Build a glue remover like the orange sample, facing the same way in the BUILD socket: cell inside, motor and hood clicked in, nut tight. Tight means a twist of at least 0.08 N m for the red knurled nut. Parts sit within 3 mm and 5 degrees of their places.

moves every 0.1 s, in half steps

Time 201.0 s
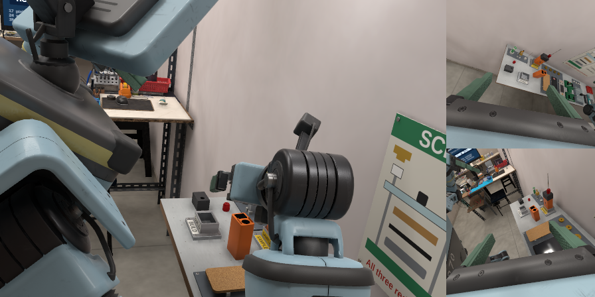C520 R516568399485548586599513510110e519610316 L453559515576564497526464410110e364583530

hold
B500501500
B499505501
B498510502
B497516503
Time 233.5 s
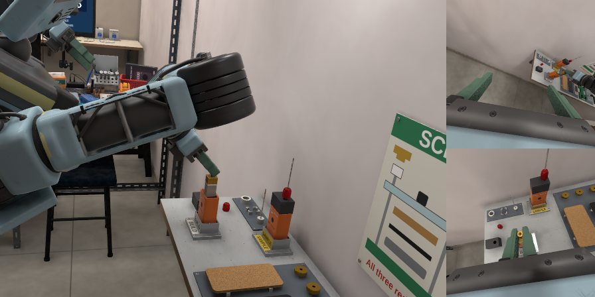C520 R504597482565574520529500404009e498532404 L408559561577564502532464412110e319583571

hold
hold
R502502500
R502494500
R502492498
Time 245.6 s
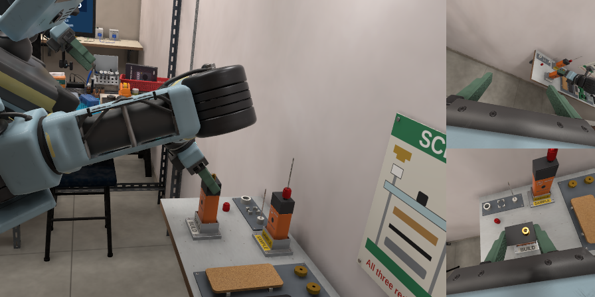C520 R504606484559579518528501404052e500537407 L409559561576564502532464412110e319583571

hold
hold
R500504500
R500510500
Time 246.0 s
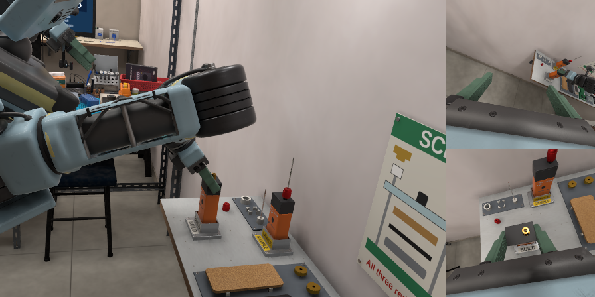C520 R504606484559579518528501404052e500537407 L409559561576564502532464412110e319583571

R498514500
R498512500
hold
R500504500500500500529
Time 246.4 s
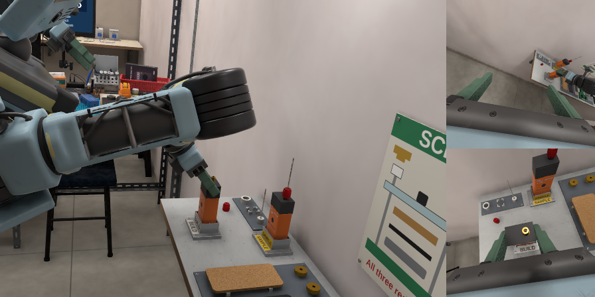C520 R504608484559579518528501404052e500538408 L408559561576564502532464412110e319583571

hold
hold
hold
hold
hold
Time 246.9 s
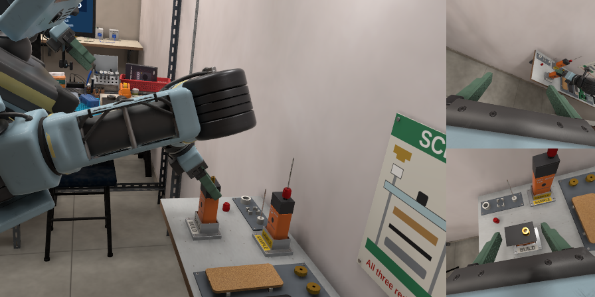C520 R504609484559579518528501404081e500538408 L409559561576564502532464412110e319583571

R484476496
R476454495
R507450507497500506500
R545462524494500513460e497488492
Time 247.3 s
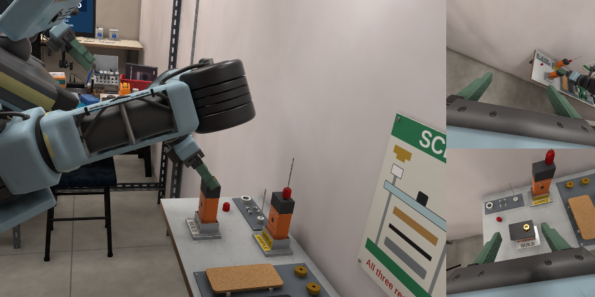C520 R502601484558580517528500404081e499535407 L408559561577564502532464412110e319583571

R576494534494500513460e502506502
R590526536497500510460e508530513
R593544532497500508470e509540521
R587546530497500506500
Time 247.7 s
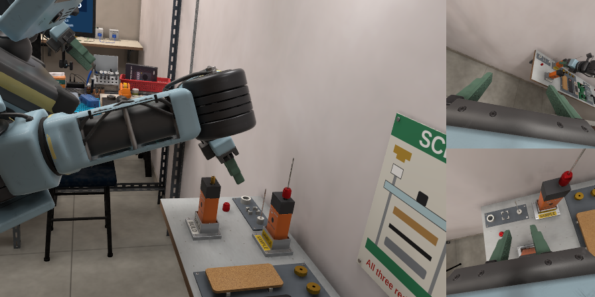C520 R521604492550585515528500404032e500539409 L409559561576564502532464412110e319583571

R571540526499500504500
R552530519500500502500
R527516510
R508504503500500500500
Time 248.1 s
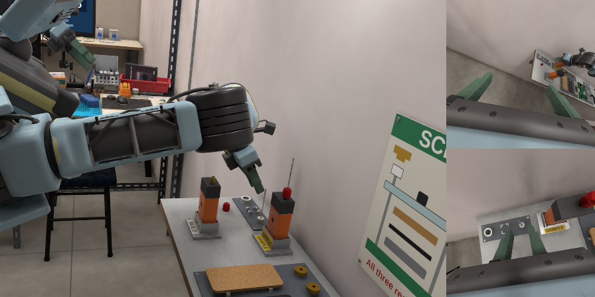C520 R532610496548587514528500404031e501546413 L409559561576564502532464412110e319583571

hold
R500502500
R502504500
R512516504
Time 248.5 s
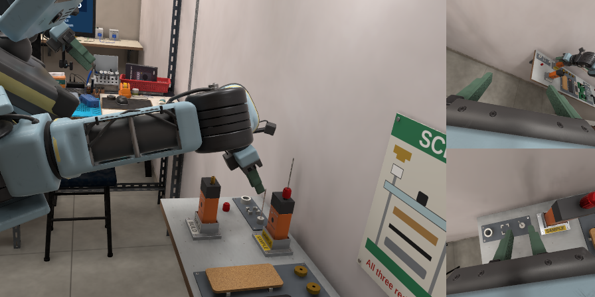C520 R533610496548587514528500404031e501546413 L409559561576564502532464412110e319583571

R519530507
R519534507
R517530506
R515528506
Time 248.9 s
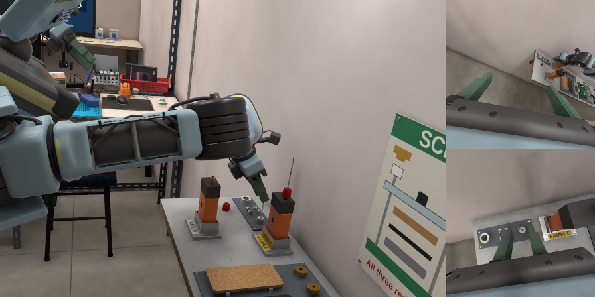C520 R537617497548587514528500404031e501550416 L409559561576564502532464412110e319583571

R513526506
R508516501
hold
R500500500
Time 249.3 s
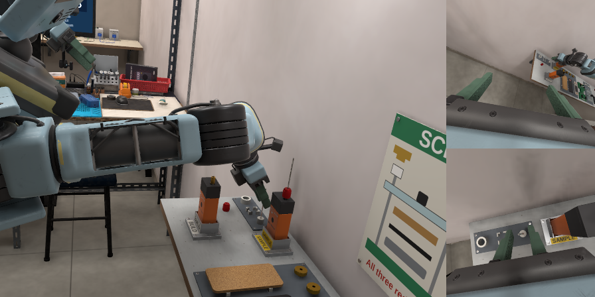C520 R539621498548587514528500404031e501553417 L409559561576564502532464412110e319583571

hold
R500500500500500500470
hold
hold
hold
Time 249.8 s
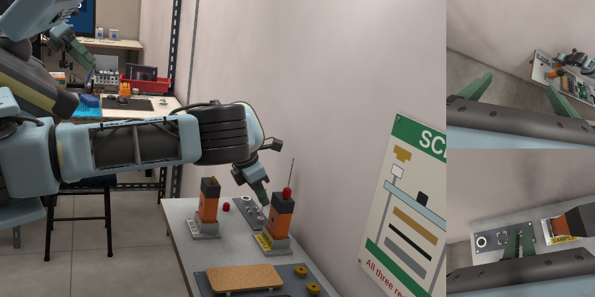C520 R539621498548587514528500404003e501553417 L409559561576564502532464412110e319583571

hold
hold
R500496500
R500478500
R500458500
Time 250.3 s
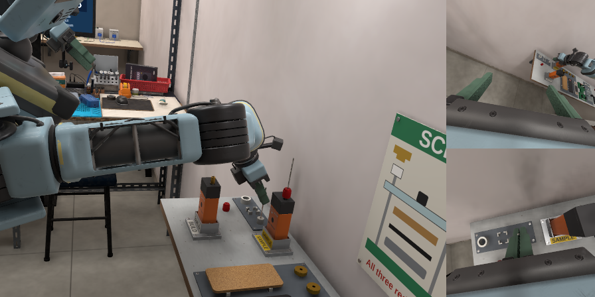C520 R539619498548587514528500404002e501552416 L409559561576564502532464412110e319583571

R500448500
R496444499e495466493
R481438493
R459434487
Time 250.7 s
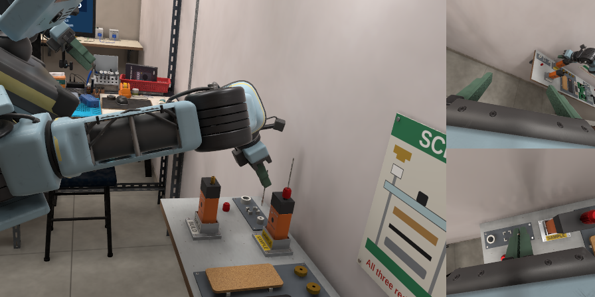C520 R537606497548587514528500404002e500545414 L409559562576564502532464412110e319583571

R440438482
R428442478
R423444476
R422444478e487454480
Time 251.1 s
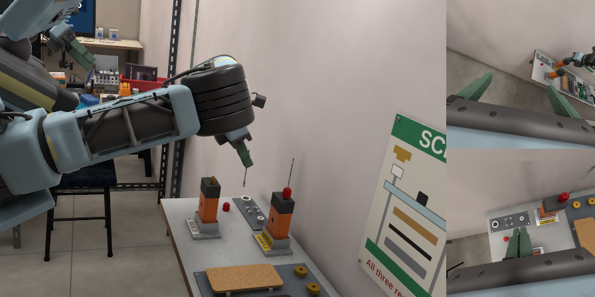C520 R522593493548586515529500404002e499536409 L409559561576564502532464412110e319583571

R424448478e484454484
R430450481e486462486
R446460485e489472489
R463474489e491480493
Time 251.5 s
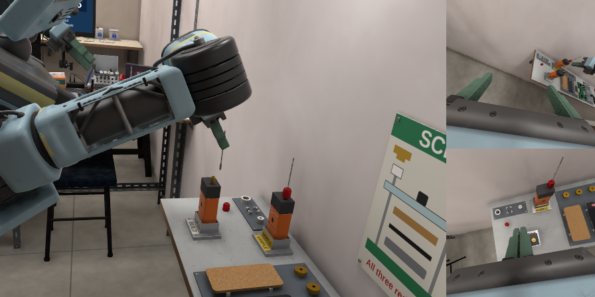C520 R507582488548587514529500404002e496527405 L408559561577564502532464412110e319583571

R480488495502500500500
R494498499
hold
hold
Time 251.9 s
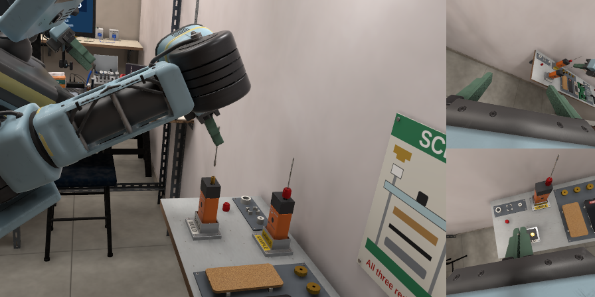C520 R504580487548587515529501404002e495526405 L409559561576564502532464412110e319583571

R500504486
R499510474
R500512470
R499514476498500502500
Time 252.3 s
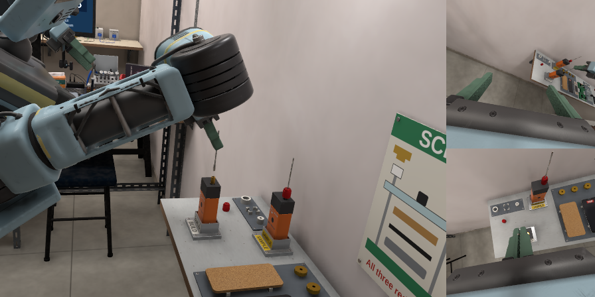C520 R504582483548586515529501404002e496527401 L409559561576564502532464412110e319583571

R498508486
R499502496
R500500500
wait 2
R500504500
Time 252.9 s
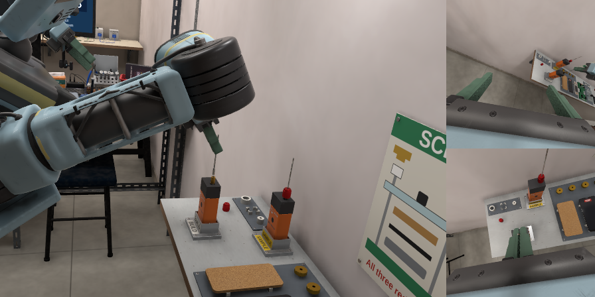C520 R504583481547587514529500404002e497527399 L409559561576564502532464412110e319583571

R500510500
R500514500
R500512500
R500508500
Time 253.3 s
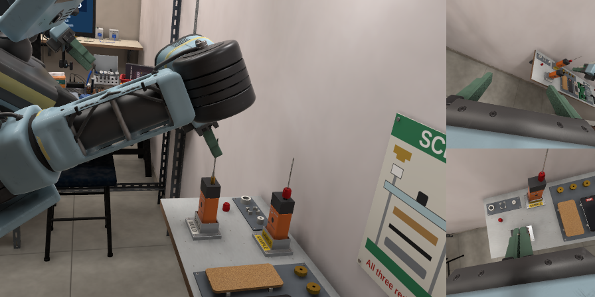C520 R504586481547587514529500404002e497528400 L409559561576564502532464412110e319583571

hold
hold
hold
R500510500
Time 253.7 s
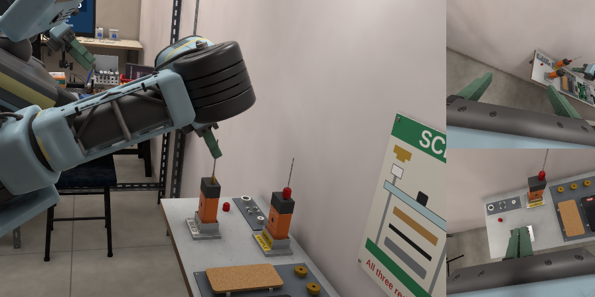C520 R504586481547587514529500404002e497528400 L409559561576564502532464412110e319583571

R500520500
R500516500
R500506500
hold
hold
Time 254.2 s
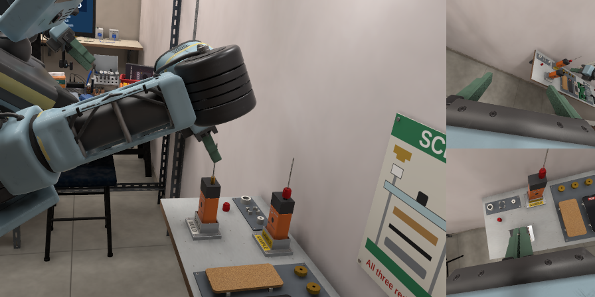C520 R504588481548587514529500404002e498530400 L408559561576564502532464412110e319583571

R500504500500500500528
hold
hold
hold
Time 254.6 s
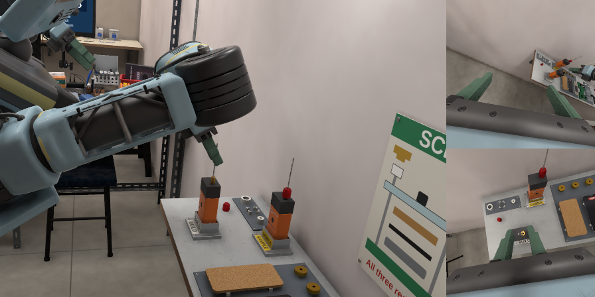C520 R504589481548587514529500404030e498530400 L409559561576564502532464412110e319583571

hold
hold
hold
hold
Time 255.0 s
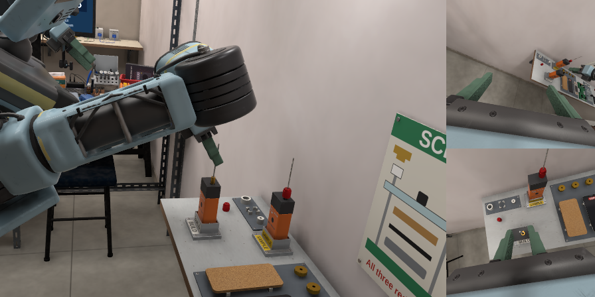C520 R504589481548587514529500404030e498530400 L409559561576564502532464412110e319583571

hold
R488474496
R478446495e485466494
R483426504499502504500e488474500
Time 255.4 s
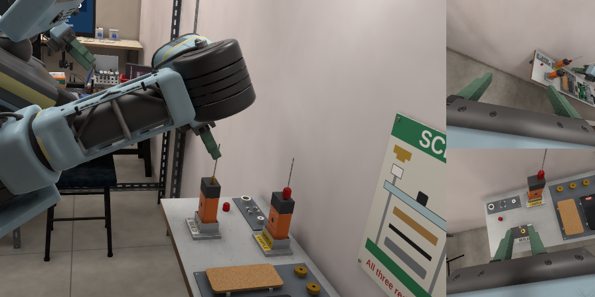C520 R502583481548587514529500404030e496526399 L409559561576564502532464412110e319583571

R495422520496502512500e496494516
R516454547493500523500
R531488569490500531512
R536524575490500533500
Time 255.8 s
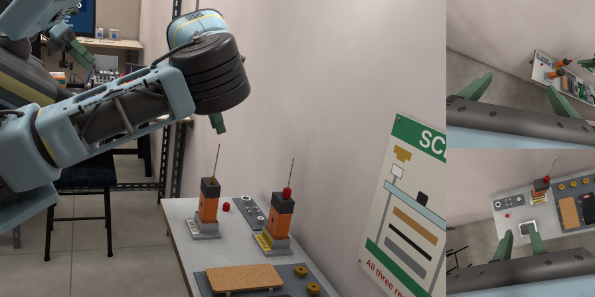C520 R503572488536593511528501404032e495527408 L408559561576564502532464412110e319583571

R535556571490500531500
R529582558493500525500
R520596543493500519500
R516604534496500514500
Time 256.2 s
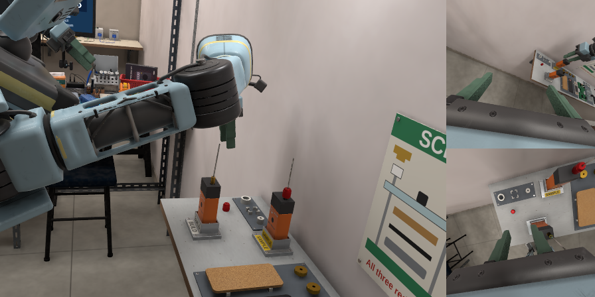C520 R510588503513599504528500404042e495540425 L409559561576564502532464412110e319583571

R514608530496500512500
R513606526496500512500
R513602526497500510500
R511586522499500508500
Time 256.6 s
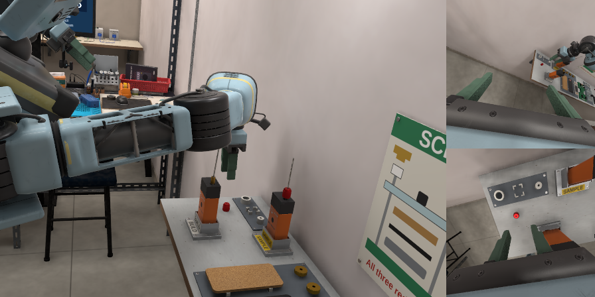C520 R513612509504600501528500404042e493554434 L409559561576564502532464412110e319583571

R506564517499500508500
R505538509
hold
hold
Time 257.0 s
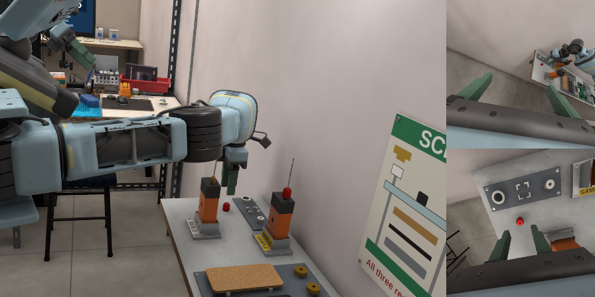C520 R514621511500600500528500404042e491561438 L409559562576564502532464412110e319583571

R500500500
hold
R500504500
R502520502
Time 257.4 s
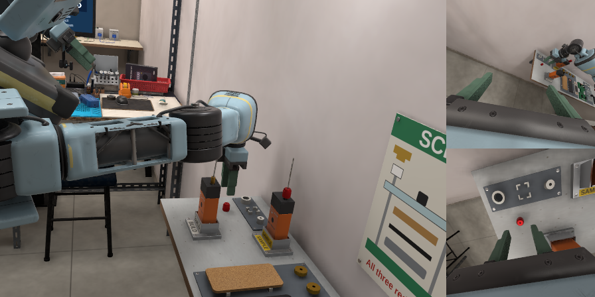C520 R514622512500600500528500404042e491561438 L409559561576564502532464412110e319583571

R504536503500498500500
R502540502
R500544500
R500550498
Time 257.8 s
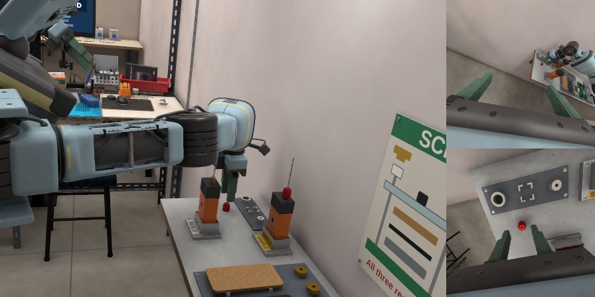C520 R515627512501600502529501404042e491564439 L408559561577564502532464412110e319583571

R499552496
R506504503500500502500
hold
R504502501500500502500
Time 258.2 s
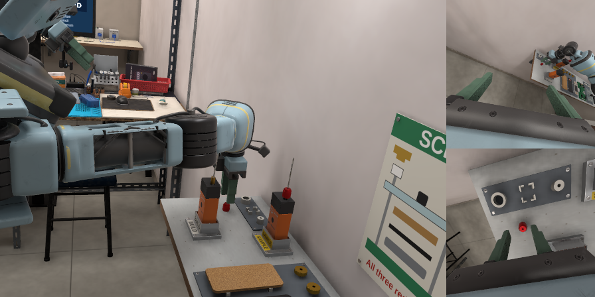C520 R515628513502600502529502404042e490565440 L408559561577564502532464412110e319583571

hold
hold
R504502501500500500500
R506494503
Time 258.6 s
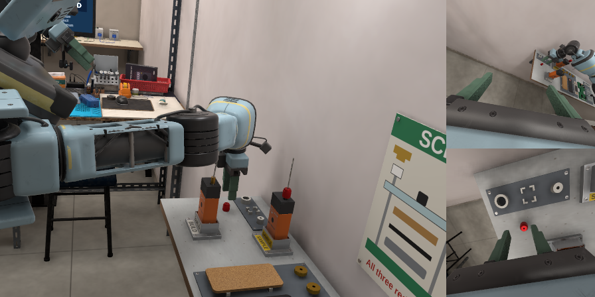C520 R516625514502600504529503404042e491564439 L408559561577564502532464412110e319583571

R506492501
R502492500
R502496500
hold
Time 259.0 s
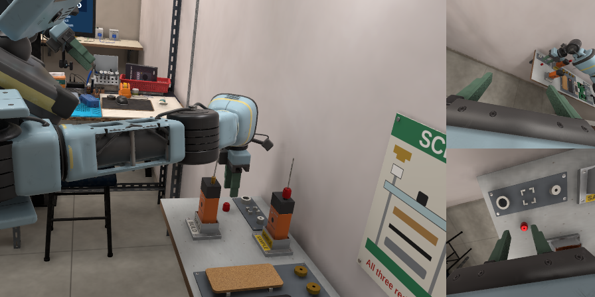C520 R517623514502600503529503404042e490563440 L408559561577564502532464412110e319583571

R500502500
hold
R500498500
R502482500
R502458500
R500442500501504496500
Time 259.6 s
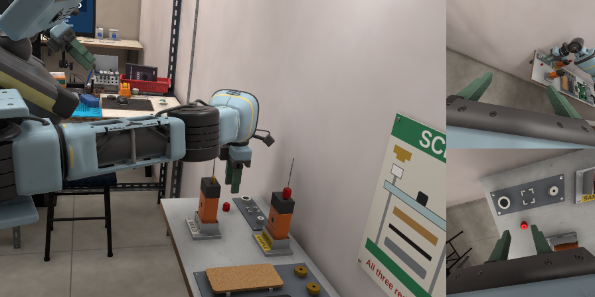C520 R517619514501600503529503404042e490560440 L409559562576564502532464412110e319583571

R500438498504508488500
R502444498505518476500
R504450497507528463500
R504458497506534454500
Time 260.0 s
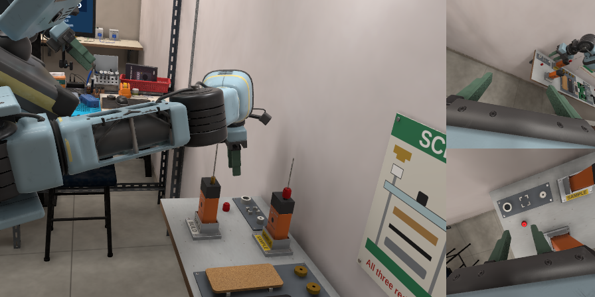C520 R517608513515599505519502402042e492550435 L409559561576564502532464412110e319583571

R505466495502536454500
R505470495500536454500
R505472495498534453500
R503476494495528461500
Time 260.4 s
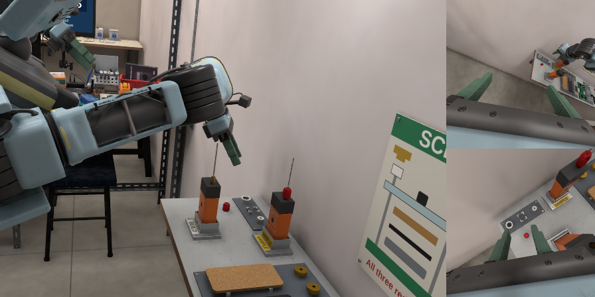C520 R519599512553585495489501401042e488542439 L409559561576564502532464412110e319583571

R501482496496520473500
R502490498496512485500
hold
hold
